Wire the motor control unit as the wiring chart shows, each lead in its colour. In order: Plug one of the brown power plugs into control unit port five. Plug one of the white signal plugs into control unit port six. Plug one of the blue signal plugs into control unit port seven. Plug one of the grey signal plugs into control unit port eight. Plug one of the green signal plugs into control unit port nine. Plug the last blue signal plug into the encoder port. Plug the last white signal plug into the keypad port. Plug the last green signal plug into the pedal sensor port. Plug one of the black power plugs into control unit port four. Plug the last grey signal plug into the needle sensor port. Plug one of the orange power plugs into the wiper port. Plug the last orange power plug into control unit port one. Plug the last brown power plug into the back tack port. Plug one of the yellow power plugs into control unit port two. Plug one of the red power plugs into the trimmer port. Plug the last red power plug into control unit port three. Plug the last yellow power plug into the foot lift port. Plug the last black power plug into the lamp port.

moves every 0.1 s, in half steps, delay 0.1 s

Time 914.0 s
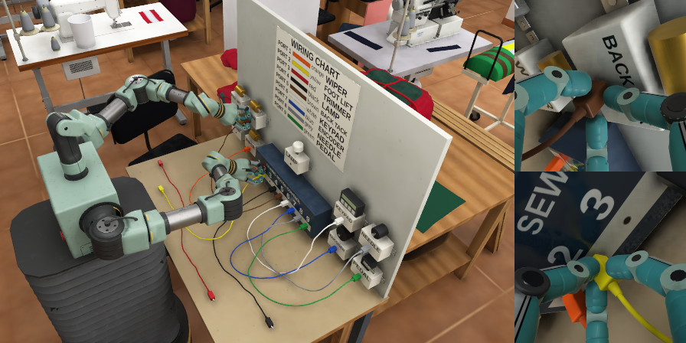C542 R512801577573557537454582465009t500491647i512507643m486504643e483751488 L498764618570558541546419537022t500512644i525496642m484487639e391729618

Rt500498500 Lt500514508i499500502m497498501
R501500499 Lt500508507i496502502m500500502
Rt500501500 Lt500508506
Rt500502499 Lt500509506
L506500503t500511505
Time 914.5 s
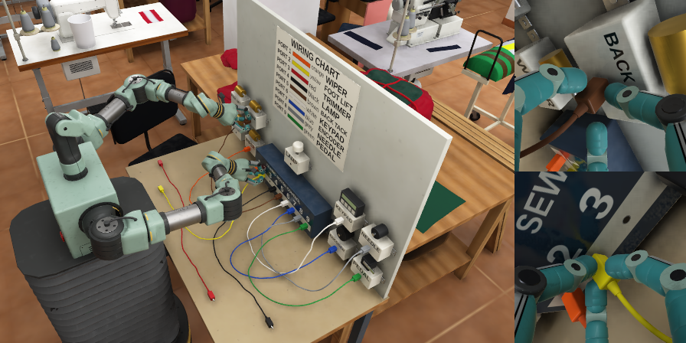C542 R512801577573557537454582465010t500489647i512506643m487504643e483751488 L497764618570558541546419536027t500512647i526496644m479484640e390729619

Lt500513504
Lt500516502
Lt500517501
Lt500518500
Rt500496500i494500496m506501496 Lt500518502
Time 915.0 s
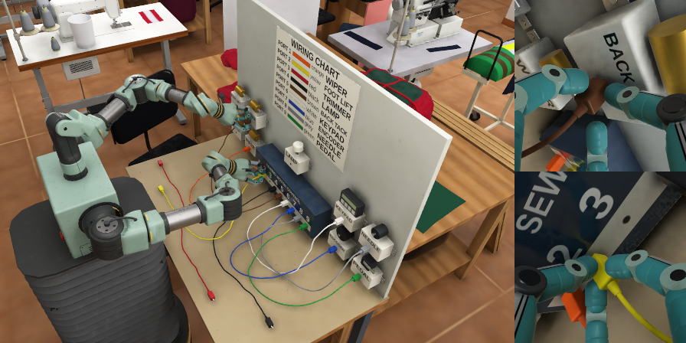C542 R512801577573557537454582465010t500489646i512506643m487504643e483751488 L497764618570558541546419537027t500514645i525496644m479484640e390729619

Rt500494500i510506498m490506498 Lt500516504
Rt500492500 Lt500510507
Rt500497500i510506497m490506497 Lt500507506
Rt500498502i507504500m491505500 Lt500507506
Rt500500503i501500501m497502502
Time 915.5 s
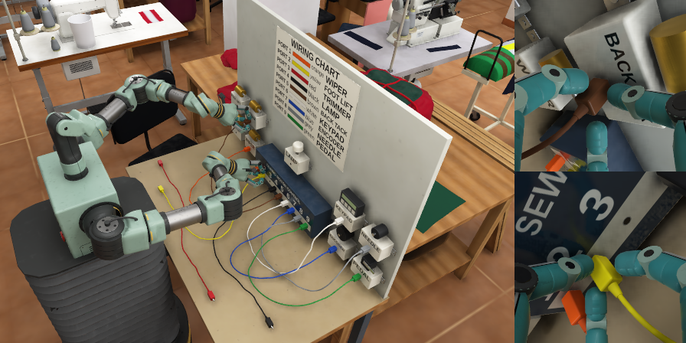C542 R512801577573557537454582465023t500485645i521511641m481507640e483751488 L497764618570558541546419537028t500515645i525496644m479485640e390729619

Rt500502503i498499502m499501504
Rt500502503i497498502m503498504
Rm501500503
Rt500499501i498499501m500500501
Rt500497498
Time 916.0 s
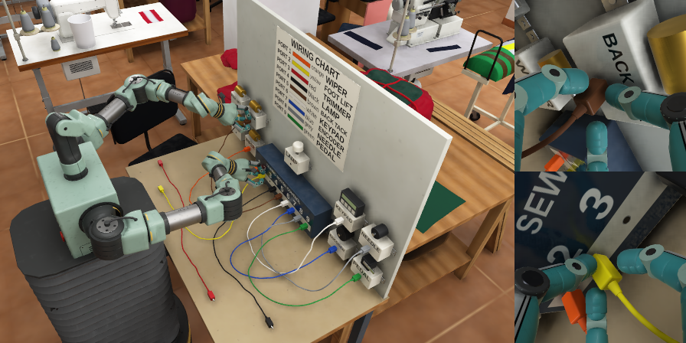C542 R511801577573557537454582465022t500488649i521511643m480508643e483751488 L497764618570558541546419536027t500513645i525496644m479485640e390729619

Rt500496496m499500499
Rt500492496
Rt500497497m500501500
Rt500501501i499500502m501501503
R493492493t500505503 L494492497
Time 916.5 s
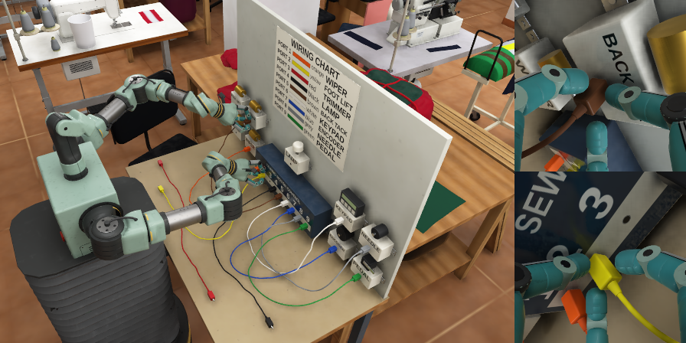C542 R512801577573557537454582465025t500482644i520510643m480508642e483751488 L497764618570558541546419536027t500513645i525496644m479484640e390729619

R475478485t500504502i499500502m501501503 L477478487e490480502
R465456476503506500500m501501501 L465460482498494496500
R463430466508514497500i499500501m501501501 L457444479495484487500t500507503
R479416461514524497500e505458494 L461444486494472480500t500502502i498498501m501501502
R501416463520532496500 L474450493492466476500i497496502m501502504
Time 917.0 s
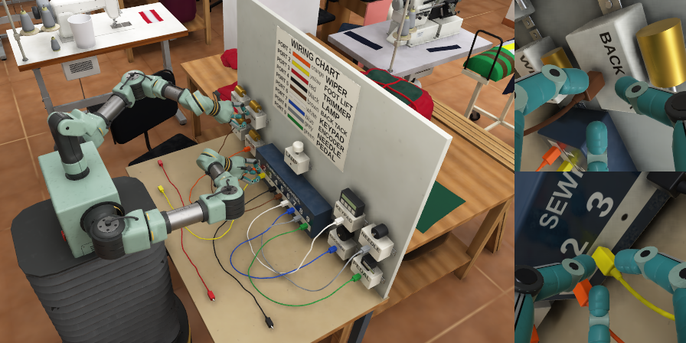C542 R507793572576555535453583471022t500487646i519511646m481510646e485746487 L491757616570555545539418541033t500523650i525496644m479485641e387724620

R518428462521538498500 L490460502492462473500i496495502m502504504
R521448454520542499500 L502468507490462472500i496496502m501503504
R512466440517542502500 L502472510490460472500i497497501
R500482426516544504500 L496476510490460472500m500501502
R490496414513544507500 L483480506492458476500i499499500
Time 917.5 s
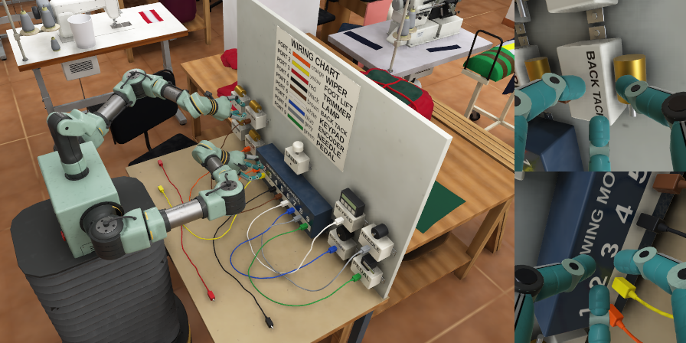C542 R510782563583551521448586494021t500487646i518511646m481510646e485742486 L490751618566547559512416553030t500523651i520490646m480488646e389722618

R482506404512544508500 L469488501491458481500
R475516398510544510500 L452500496491456486500
R470524391509544511500 L433510490490454493500
R466530387508544512500 L413522485489454500500
R463532381506544514500 L397532479488456508500
